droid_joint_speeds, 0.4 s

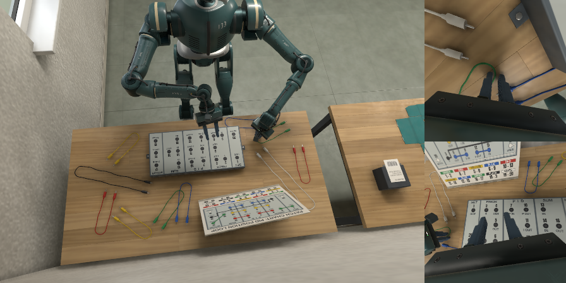R joints 85 24 -85 103 49 -79 70, 548 -21 198, 63 12 -77, 20 -98 1, 38. L joints 75 44 -94 86 80 -76 -8, 498 245 12, -1 1 -100, -78 -62 0, 14. Torso joints 370. Base. Camera 948 -109 1243, -33 8 -94, 11 99 4

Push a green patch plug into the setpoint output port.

[0.00, 0.00, 0.00, 0.00, 0.00, 0.00, 0.00, 0.66, 0.00, 0.00, 0.00, 0.00, 0.00, 0.00, 0.00, 0.95, 0.000, 0.000, 0.000, 0.000]
